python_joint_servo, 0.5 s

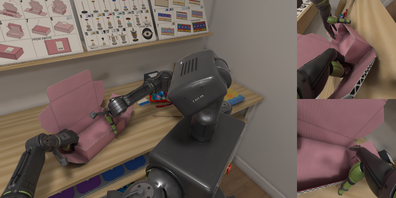R joints 89 23 -94 107 49 -100 108, 503 -72 804, 5 -2 -100, 90 -44 6, 96, tips 6 -24 117, 24 128 112, 5 151 104, -16 140 103, -31 105 102. L joints 74 48 -79 92 104 -46 -61, 546 129 780, 35 -12 -93, -3 99 -14, 0, tips 13 -41 124, 21 -53 126, 5 -54 125, -12 -56 121, -36 -73 111. Torso joints 263. Base. Camera -79 387 1466, 49 -66 -57, -80 -61 2
right.servo_j([1.548, 0.404, -1.634, 1.867, 0.862, -1.737, 1.889])
right.gripper.move(0.096)
right.move_thumb(0.006, -0.024, 0.117)
right.move_index(0.024, 0.128, 0.112)
right.move_middle(0.005, 0.151, 0.104)
right.move_ring(-0.016, 0.140, 0.103)
right.move_little(-0.031, 0.105, 0.102)
left.servo_j([1.285, 0.834, -1.372, 1.602, 1.813, -0.802, -1.072])
left.gripper.move(0.000)
left.move_thumb(0.013, -0.041, 0.124)
left.move_index(0.021, -0.053, 0.126)
left.move_middle(0.005, -0.054, 0.125)
left.move_ring(-0.012, -0.056, 0.121)
left.move_little(-0.036, -0.073, 0.111)
torso.move(0.263)
base.move(0.000, 0.000, 0.000)

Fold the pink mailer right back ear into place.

right.servo_j([1.543, 0.403, -1.633, 1.861, 0.868, -1.732, 1.889])
right.move_thumb(0.007, -0.024, 0.118)
right.move_index(0.024, 0.127, 0.113)
right.move_middle(0.002, 0.147, 0.109)
right.move_ring(-0.018, 0.137, 0.106)
right.move_little(-0.031, 0.107, 0.100)
left.servo_j([1.285, 0.834, -1.372, 1.602, 1.814, -0.803, -1.071])
left.move_thumb(0.017, -0.058, 0.116)
left.move_index(0.020, -0.045, 0.123)
left.move_middle(0.004, -0.049, 0.123)
left.move_ring(-0.013, -0.054, 0.121)
left.move_little(-0.033, -0.080, 0.111)
